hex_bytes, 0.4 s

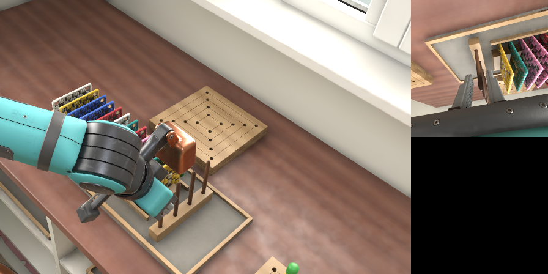R -4 678 522, 34 87 37, -73 0 68, 24. Camera 1593, 8 70 71, 99 -11 0

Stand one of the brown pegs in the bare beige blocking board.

8017FB800800800800FEF
